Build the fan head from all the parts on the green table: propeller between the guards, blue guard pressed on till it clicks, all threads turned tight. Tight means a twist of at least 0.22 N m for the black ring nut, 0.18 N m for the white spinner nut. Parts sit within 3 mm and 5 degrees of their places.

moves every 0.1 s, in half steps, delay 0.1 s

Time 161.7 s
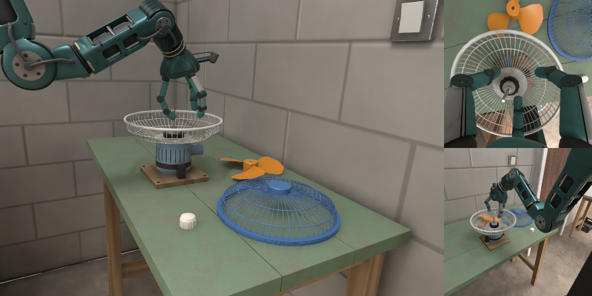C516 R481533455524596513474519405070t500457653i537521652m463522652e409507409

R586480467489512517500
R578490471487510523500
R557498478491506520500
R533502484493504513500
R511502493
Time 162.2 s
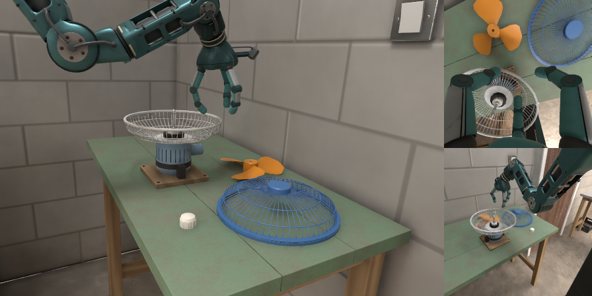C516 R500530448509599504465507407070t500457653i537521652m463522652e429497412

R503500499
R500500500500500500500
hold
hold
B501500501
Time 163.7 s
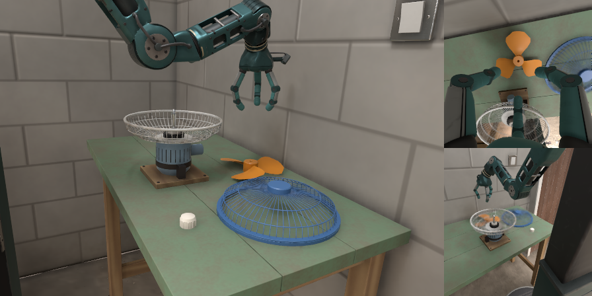C516 R524531478507600504482505402070t500457653i537521652m463522652e461497430

hold
hold
hold
R506504502
hold
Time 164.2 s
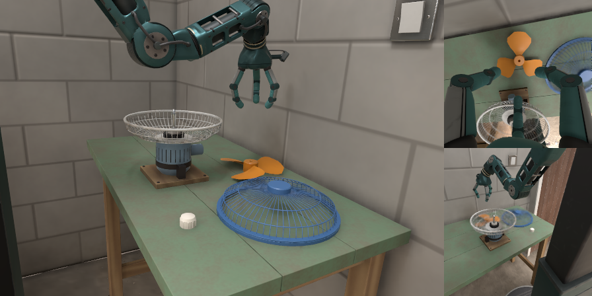C516 R523530477508600505482506402070t500457653i537521652m463522652e460497429

hold
hold
hold
hold
R502510501
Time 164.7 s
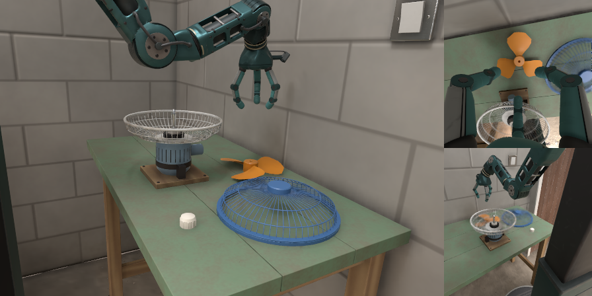C516 R523530477508600505482506402070t500457653i537521652m463522652e460497429

R502522501
R500538500
R498550499
R496558499
R498560499
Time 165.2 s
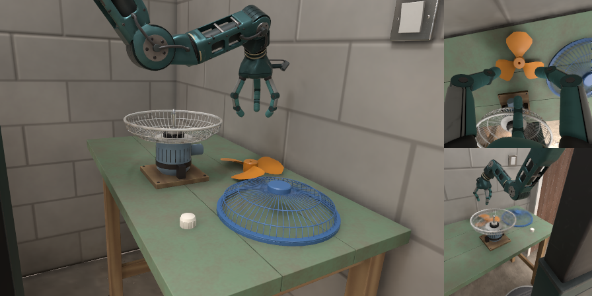C516 R523539477507600504482506402070t500457653i537521652m463522652e458498428

R501562498
R501562498
R500560500
R498556499
R498542499
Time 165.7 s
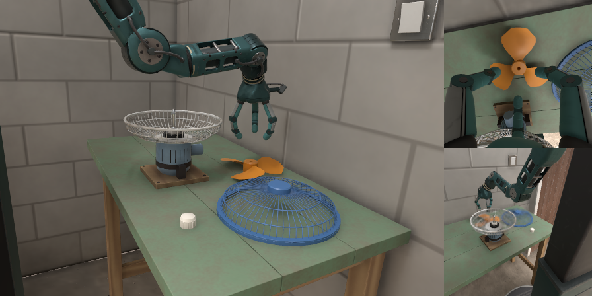C516 R523555477507600504482506402070t500457653i537521652m463522652e457499428

R500528500
hold
hold
R500500500
hold
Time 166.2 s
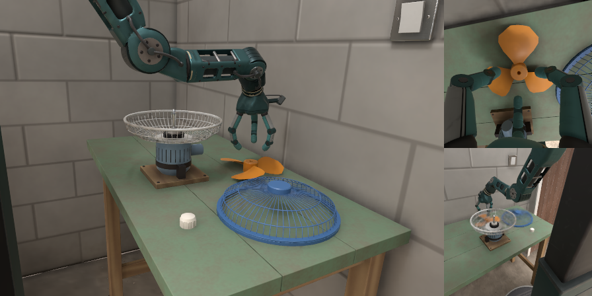C516 R523560477507600505482506402070t500457653i537521652m463522652e457499428

Rt500503500i498499500m502499500
R500506500499500502500t500505499i494497499m506496499
R500516500496500505500t500521494i475485491m526485491
R502528501495500509500t500503500i498499500m502499500
R502538501495500509500t500513497i484491495m516491495
R502540501495500507500t500491503i511506504m489507504
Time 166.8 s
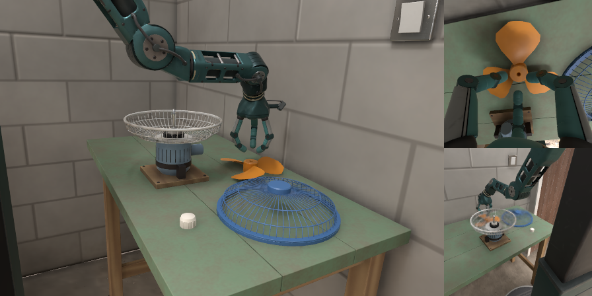C516 R523566477502600502482502402043t500468651i525514650m475514650e461496430

R500536500496500505500
R500530500
R500524500
R498518499
R500512500
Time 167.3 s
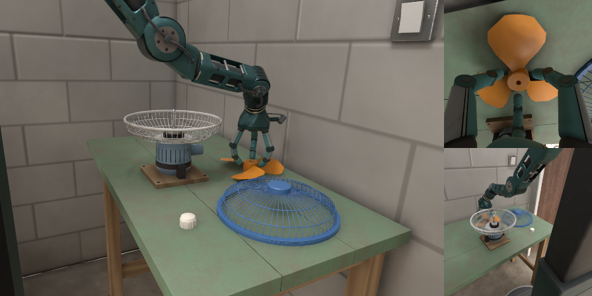C516 R523574477500600500482500402059t500462652i532519652m467519652e464493432

hold
hold
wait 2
Rt500505500i496498500m504497500
hold
Rt500505500i496498500
